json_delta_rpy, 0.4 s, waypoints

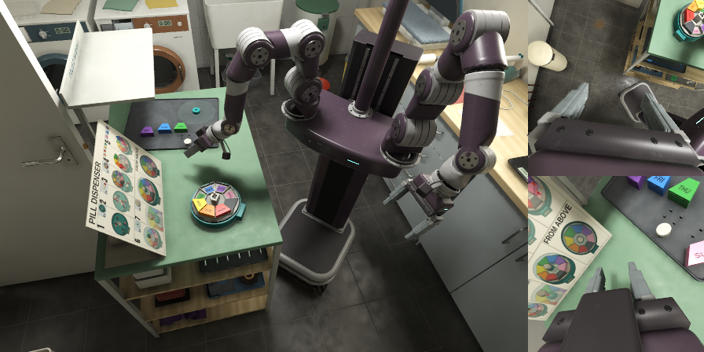R 343 -481 101, 34 -62 -70, -94 -16 -32, 44. L 350 259 308, 33 -29 -90, -64 -77 1, 94. Base. Camera 912 164 1009, -54 -30 -79, -54 84 4

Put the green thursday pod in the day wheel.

{"right": {"position": {"x": -57.6, "y": -62.4, "z": -9.8}, "rotation": {"roll": 4.2, "pitch": 8.3, "yaw": 10.6}, "grip": 0.55}, "left": {"position": {"x": 0.7, "y": 0.4, "z": -0.4}, "rotation": {"roll": 0.1, "pitch": -0.1, "yaw": 0.0}}, "base": {"forward": 0.4, "left": 0.3, "turn_left": 0.0}}
